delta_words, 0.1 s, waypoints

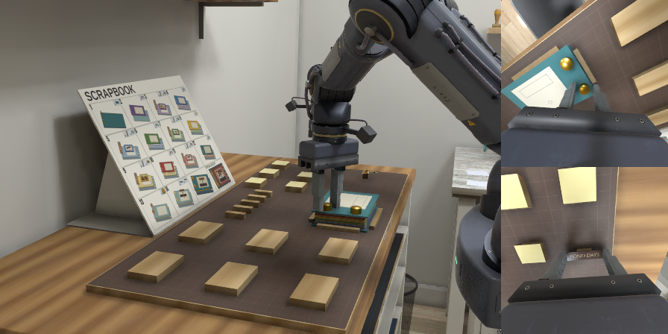R 191 336 1545, 0 100 0, 32 0 95, 69. L 149 316 1089, 0 100 0, -82 0 -57, 32. Base. Camera 374, 0 22 97, 100 -1 0

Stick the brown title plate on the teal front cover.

R right 1 up 26 near 13 cw 1 close 10 L left 2 up 22 near 7 ccw 5 open 40 B500500500
